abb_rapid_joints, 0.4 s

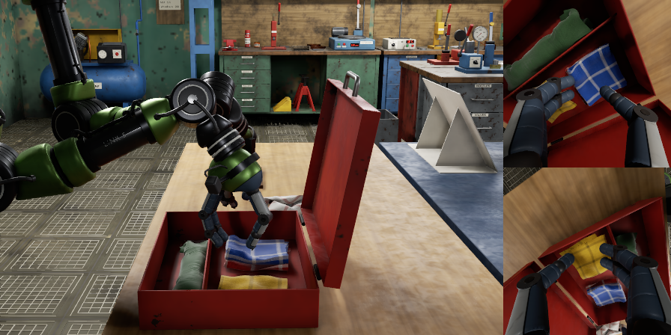R joints -11 -1 115 -20 -79 -151, 500 -177 165, 0 0 -100, -94 35 0, 37, tips 0 -28 146, 12 26 147, -12 27 146. L joints -26 6 104 -39 -98 -112, 498 97 147, 0 0 -100, 61 79 0, 37, tips 0 27 145, 12 -27 147, -12 -26 146. Torso joints 766. Base. Camera 526 -1105 545, 0 96 -27, 100 0 0
T_ROB_R: MoveAbsJ [-11.2,-1.0,115.3,-20.4,-79.4,-150.8], vmax, fine, tool0;
T_ROB_R: g_MoveTo 37.0;
T_ROB_R: Set_thumb [0.0,-27.7,145.5];
T_ROB_R: Set_index [11.5,26.3,146.7];
T_ROB_R: Set_middle [-11.5,26.6,146.4];
T_ROB_L: MoveAbsJ [-25.7,6.5,103.5,-39.4,-97.9,-112.2], vmax, fine, tool0;
T_ROB_L: g_MoveTo 36.8;
T_ROB_L: Set_thumb [0.0,27.4,145.1];
T_ROB_L: Set_index [11.5,-26.6,146.9];
T_ROB_L: Set_middle [-11.5,-26.3,146.5];
Set_torso [765.9];
Set_base [0.0,0.0,0.0];

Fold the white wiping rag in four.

T_ROB_R: MoveAbsJ [-15.4,-0.3,113.7,-18.6,-77.6,-152.9], vmax, fine, tool0;
T_ROB_R: g_MoveTo 36.9;
T_ROB_R: Set_thumb [0.0,-27.2,145.4];
T_ROB_R: Set_index [11.5,26.9,146.6];
T_ROB_R: Set_middle [-11.5,26.7,146.3];
T_ROB_L: MoveAbsJ [-23.2,3.3,108.7,-32.7,-87.7,-129.0], vmax, fine, tool0;
T_ROB_L: g_MoveTo 36.9;
T_ROB_L: Set_thumb [0.0,27.7,144.8];
T_ROB_L: Set_index [11.5,-26.9,146.9];
T_ROB_L: Set_middle [-11.5,-26.3,147.3];
Set_base [0.0,0.2,0.0];
